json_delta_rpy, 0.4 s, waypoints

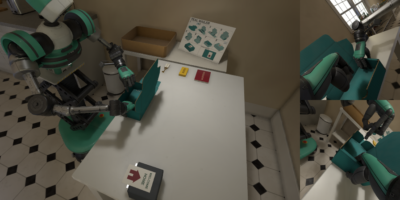R 562 -126 768, 0 9 -100, -11 99 9, 3, tips 16 42 122, 22 60 124, 4 59 123, -12 59 119, -27 59 108. L 529 -27 871, 33 -24 -91, -73 55 -41, 0, tips 21 -44 80, 17 -46 124, 6 -44 75, -10 -40 66, -23 -39 59. Base. Camera 924 -643 1476, -28 67 -69, 92 39 1

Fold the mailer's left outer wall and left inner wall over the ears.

{"right": {"position": {"x": -1.3, "y": -0.5, "z": -3.9}, "rotation": {"roll": -0.3, "pitch": 0.2, "yaw": -0.1}, "grip": 0.07, "thumb": {"thumb_x": -0.1, "thumb_y": -2.2, "thumb_z": 0.2}, "index": {"index_x": 0.2, "index_y": 2.2, "index_z": 0.3}, "middle": {"middle_x": 0.1, "middle_y": 2.0, "middle_z": 0.2}, "ring": {"ring_x": 0.2, "ring_y": 1.1, "ring_z": 0.1}, "little": {"little_x": 0.0, "little_y": 1.0, "little_z": 0.0}}, "left": {"position": {"x": 4.4, "y": 43.2, "z": -1.4}, "rotation": {"roll": 0.4, "pitch": 0.8, "yaw": -4.2}, "thumb": {"thumb_x": 0.0, "thumb_y": -0.2, "thumb_z": -0.1}, "index": {"index_x": 0.2, "index_y": -1.4, "index_z": 0.5}, "middle": {"middle_x": 0.1, "middle_y": 0.6, "middle_z": 0.3}, "ring": {"ring_x": 0.0, "ring_y": 0.1, "ring_z": 0.5}, "little": {"little_x": 0.0, "little_y": 0.0, "little_z": -0.1}}}
